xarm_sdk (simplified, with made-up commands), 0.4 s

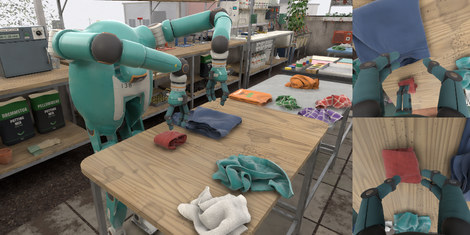R 384 24 881, 1 -9 -100, -5 99 -9, 43, tips 0 -31 145, 12 29 147, -12 29 146. L 440 221 952, 0 0 -100, 97 -23 0, 49, tips 0 34 146, 12 -33 147, -12 -32 147. Base. Camera 1054 -641 1317, -65 65 -39, 71 71 -1
right.set_servo_cartesian([384.2, 23.6, 881.0, -174.6, 0.5, -176.9])
right.set_gripper_position(287)
right.move_thumb(0.0, -30.9, 145.0)
right.move_index(11.5, 29.0, 146.6)
right.move_middle(-11.5, 28.5, 146.5)
left.set_servo_cartesian([440.0, 221.3, 952.1, 179.9, -0.2, 76.4])
left.set_gripper_position(330)
left.move_thumb(0.0, 33.6, 145.6)
left.move_index(11.5, -32.5, 146.6)
left.move_middle(-11.5, -32.3, 146.7)
base.move(0.0, 0.0, 0.0)

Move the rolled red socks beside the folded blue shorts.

right.set_servo_cartesian([386.3, 10.5, 903.0, -177.0, 0.3, -175.3])
right.set_gripper_position(309)
right.move_thumb(0.0, -32.0, 145.1)
right.move_index(11.5, 30.1, 146.6)
right.move_middle(-11.5, 30.1, 146.6)
left.set_servo_cartesian([439.7, 221.1, 951.9, 179.9, -0.2, 76.4])
left.set_gripper_position(331)
left.move_thumb(0.0, 33.4, 145.6)
left.move_index(11.5, -32.8, 146.6)
left.move_middle(-11.5, -32.6, 146.7)
